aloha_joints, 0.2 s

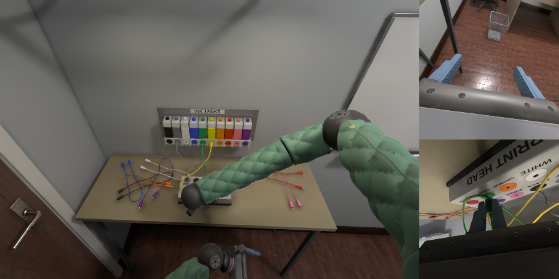R joints 79 15 -122 108 32 -92 -45, 669 15 931, 64 -30 -71, 42 91 -1, 13. L joints -3 18 -47 109 -123 51 -57, 403 -167 813, 0 -87 -50, -100 0 0, 99. Torso joints 905. Base. Camera 146 5 1673, 76 3 -65, 4 -100 0
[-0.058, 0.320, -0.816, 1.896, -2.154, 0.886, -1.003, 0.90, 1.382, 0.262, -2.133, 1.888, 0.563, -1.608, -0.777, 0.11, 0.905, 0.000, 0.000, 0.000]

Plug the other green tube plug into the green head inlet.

[-0.058, 0.320, -0.816, 1.896, -2.154, 0.886, -1.004, 0.90, 1.387, 0.270, -2.133, 1.878, 0.563, -1.593, -0.788, 0.00, 0.905, 0.000, 0.000, 0.000]
